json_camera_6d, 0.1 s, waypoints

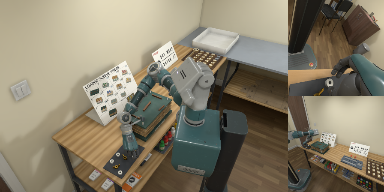R -58 329 1241, 1 79 61, 35 57 -74, 26, tips 15 26 125, 24 67 125, 6 67 125, -10 40 66, -21 39 59. Base. Camera 1062, 0 -79 -61
{"arm": {"position": [-0.058, 0.329, 1.241], "rotation": [0.938, -0.218, 0.270, 0.347, 0.571, -0.744], "gripper": 0.026, "thumb": [0.015, 0.026, 0.125], "index": [0.024, 0.067, 0.125], "middle": [0.006, 0.067, 0.125], "ring": [-0.010, 0.040, 0.066], "little": [-0.021, 0.039, 0.059]}, "base": [0.000, 0.000, 0.000]}

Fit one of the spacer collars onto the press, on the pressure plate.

{"arm": {"position": [-0.058, 0.333, 1.244], "rotation": [0.917, -0.251, 0.311, 0.400, 0.557, -0.728], "gripper": 0.026, "thumb": [0.015, 0.026, 0.125], "index": [0.024, 0.067, 0.125], "middle": [0.006, 0.066, 0.125], "ring": [-0.010, 0.040, 0.066], "little": [-0.022, 0.039, 0.058]}, "base": [0.000, 0.001, 0.001]}
